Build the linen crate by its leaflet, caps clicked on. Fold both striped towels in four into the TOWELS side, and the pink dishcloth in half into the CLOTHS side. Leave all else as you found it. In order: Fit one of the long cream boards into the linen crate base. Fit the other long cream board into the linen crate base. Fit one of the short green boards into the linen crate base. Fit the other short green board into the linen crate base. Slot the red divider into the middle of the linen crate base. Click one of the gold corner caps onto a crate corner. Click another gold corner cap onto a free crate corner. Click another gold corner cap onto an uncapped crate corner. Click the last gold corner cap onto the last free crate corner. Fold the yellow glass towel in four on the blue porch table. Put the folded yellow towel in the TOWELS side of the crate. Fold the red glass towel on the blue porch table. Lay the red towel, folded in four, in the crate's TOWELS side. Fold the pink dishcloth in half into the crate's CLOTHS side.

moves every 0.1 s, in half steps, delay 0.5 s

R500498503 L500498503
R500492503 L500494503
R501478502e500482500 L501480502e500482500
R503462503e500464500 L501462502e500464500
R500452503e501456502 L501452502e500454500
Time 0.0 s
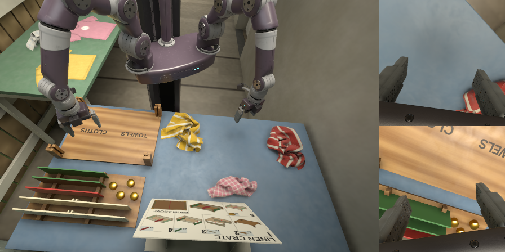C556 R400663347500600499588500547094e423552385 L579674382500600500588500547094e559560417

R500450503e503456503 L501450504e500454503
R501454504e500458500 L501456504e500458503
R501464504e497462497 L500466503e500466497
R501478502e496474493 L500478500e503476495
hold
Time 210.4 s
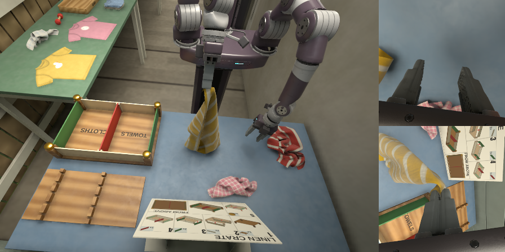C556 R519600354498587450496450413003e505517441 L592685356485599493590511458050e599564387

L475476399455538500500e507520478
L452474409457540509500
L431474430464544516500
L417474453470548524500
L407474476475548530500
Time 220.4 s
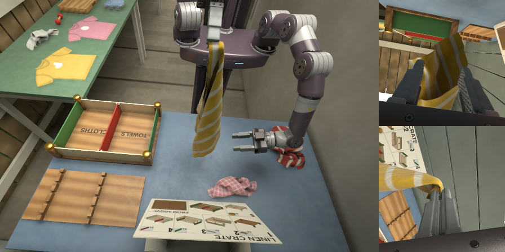C556 R516557346496550414498414450003e499515461 L556666340406534505495500400050e606588373

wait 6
Re500512500 L491504505500492503520
L483510507498486504500
L475514508498480504500
L471520509498472507500
L470524511499470508500
L470524511498472507500
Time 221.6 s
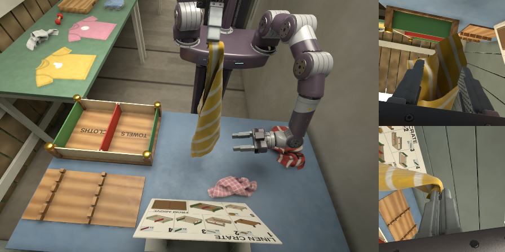C556 R516557346496550414498414450003e499516461 L556666340406533502498500400070e606588373

L464528513498474507500
L457530509498476507500
L450530501500478506500
L448526492498478504500
L446520484498484504500
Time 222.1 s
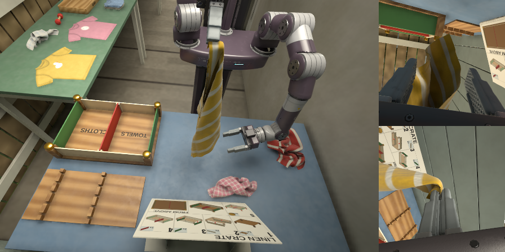C556 R516557346496550414498413450003e499516461 L548672342406527479521499402070e601591375

L447516480500492503500
L460510485
L472506490
L486502493
hold
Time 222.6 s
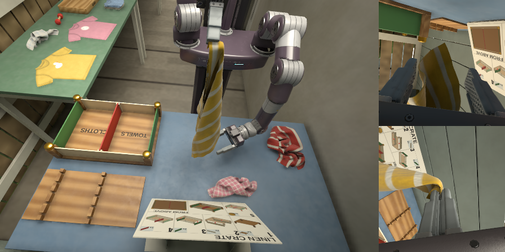C556 R516557346496550414498413450003e499516461 L534680340410521461540500408070e588600377

hold
hold
L490500498500500500508
L479502494
L471504491
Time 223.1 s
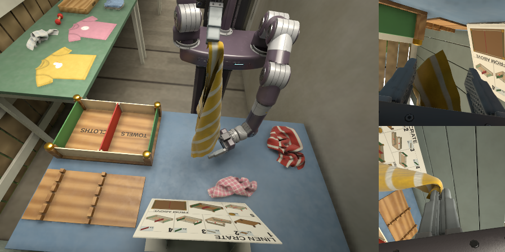C556 R516557346496550414498413450003e499516461 L527682337411521460541500409070e582603377

L465506488
L463508488
L463506488
L464506489
L463506488
L471504491
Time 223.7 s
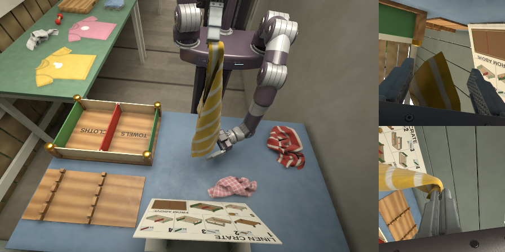C556 R516557346496550414498413450003e499516461 L522683335411521460541500409078e578606378

L482502495
L493500498
L498500501
hold
hold
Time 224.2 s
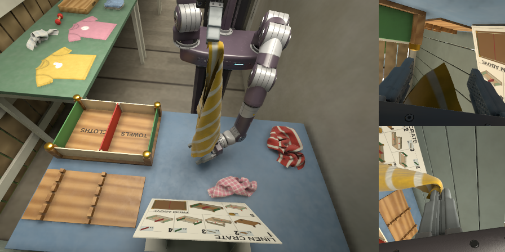C556 R516557346496550414498413450003e499516461 L512686331411521460541501409078e571610379

L501498502500500500460
L501498502500500500460
L501498502500500500460
L501498502498500501490
L501496502498500501490
L501498502500500500490
